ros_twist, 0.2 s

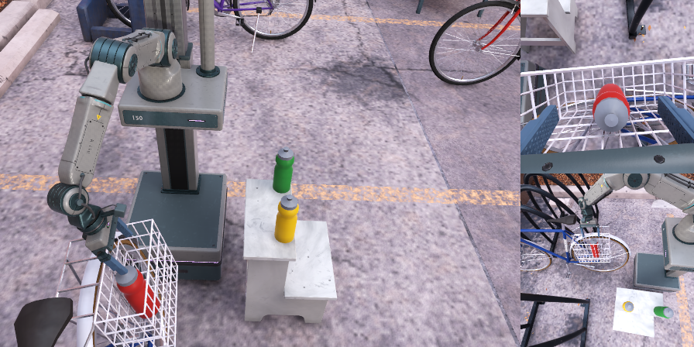R 686 -3 828, -5 43 -90, 99 11 0, 110. Camera 1394 299 1787, -73 4 -68, 0 100 6

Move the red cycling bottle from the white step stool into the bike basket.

twist: {linear: {x: 0.004, y: -0.032, z: 0.140}, angular: {x: 0.00, y: 0.00, z: 0.00}}
gripper: {position: 0.110}
